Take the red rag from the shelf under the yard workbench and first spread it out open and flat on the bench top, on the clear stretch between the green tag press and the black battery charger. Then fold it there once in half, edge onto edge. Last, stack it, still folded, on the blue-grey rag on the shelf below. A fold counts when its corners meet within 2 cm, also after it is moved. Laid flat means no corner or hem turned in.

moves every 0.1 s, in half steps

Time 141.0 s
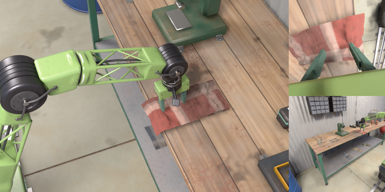C553 R534812473512599505408513464070e421723430

R453498481514500466500
R451500481514500466500
R451498481512500466500
R451498481512500466500
R451498481514500466500
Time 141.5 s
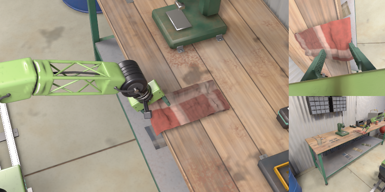C553 R521812469542589516417545468070e394715419

R456502482514500466500
R466510488512500466500
R479516492512500466500
R490520498514500466500
R502524500514500468500
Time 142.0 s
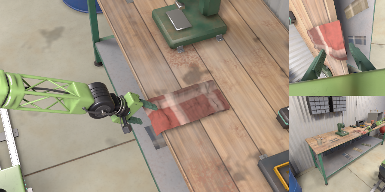C553 R513814466566571525434570474070e378712413

R508528501512500468500
R509530504512500466500
R509528504512500468500
R506522503510500475500
R504514501507500483500
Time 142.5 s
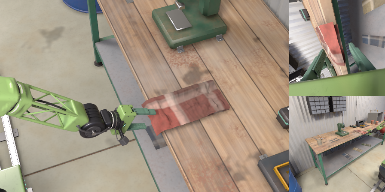C553 R515822466584544533459590484070e385713415

R502506500
hold
hold
hold
R508500503
R517500507
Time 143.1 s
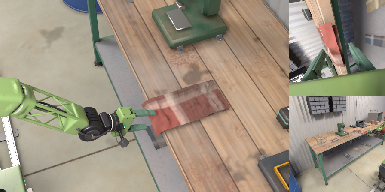C553 R516823467585541533462591485070e388714416

R528500511
R532498512
R528500511
R521500508500500500486
R511498504
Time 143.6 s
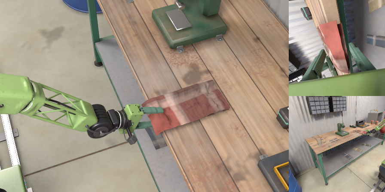C553 R523823469585541533462591485067e393715419

R504496501500500500475
R498496500
R498496500500500500480
hold
R498498500500500500479
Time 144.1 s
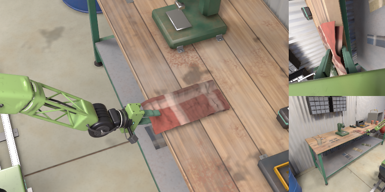C553 R523822469585541533462591485028e393715419

R498498500
R498496500500500498479
hold
R500498500500500500500
hold
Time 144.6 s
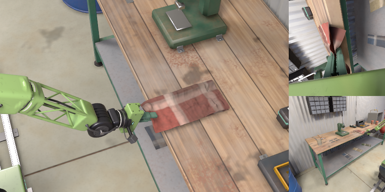C553 R523822469585540533462591485003e392715418

hold
hold
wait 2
R504488501
R508476501
R513456504
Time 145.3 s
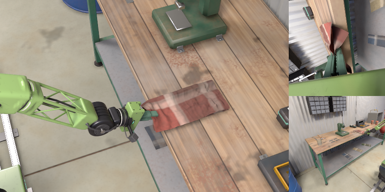C553 R524819470585541533462591485003e391714418

R519440507
R521426508
R523420508
R521418508
R517418507500500498500
